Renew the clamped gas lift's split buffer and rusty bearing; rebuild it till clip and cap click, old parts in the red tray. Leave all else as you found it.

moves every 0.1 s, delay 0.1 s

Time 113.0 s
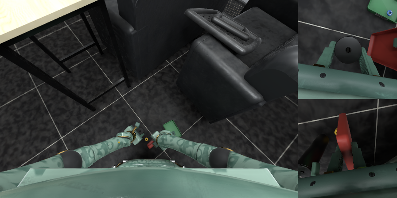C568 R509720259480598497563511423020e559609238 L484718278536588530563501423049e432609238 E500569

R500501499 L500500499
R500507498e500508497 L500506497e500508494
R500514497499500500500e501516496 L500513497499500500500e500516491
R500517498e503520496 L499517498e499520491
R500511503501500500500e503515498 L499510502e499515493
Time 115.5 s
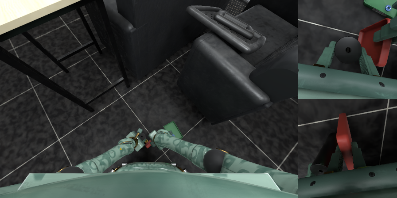C568 R505719260480598497563510423020e553608237 L488718269536588530563501423049e436609226 E500569

hold
hold
hold
hold
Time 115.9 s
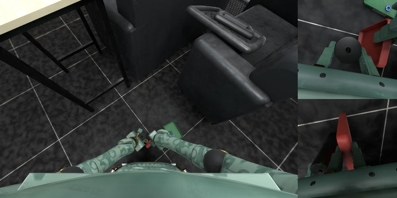C568 R505719260480598497563510423020e554608237 L488718269536588530563501423049e436609226 E500569

hold
R499500501 L501499499
R498500501 L501499498
R498499501
hold
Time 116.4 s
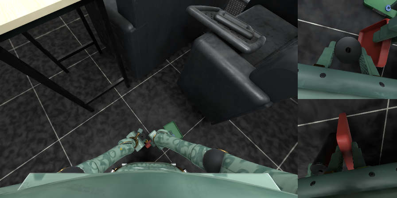C568 R505719260481598497563510423020e553608238 L488718269535588531563502423049e437609225 E500569

hold
hold
R499496502 L501496500500500499500
R499489503e501492495 L501489501e499492498
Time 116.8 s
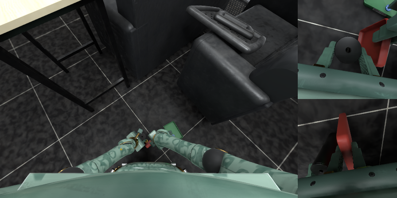C568 R505719260481598497563510423020e553608238 L488718269535588531563502423049e437609225 E500569

R499482503502501502500e497483494 L501481502e501483498
R499479502e493477494 L501478501e503478500
R499483499501500501500e494481494 L501483496e502482499
R498491497500500501500e495490495 L501492495e502490501
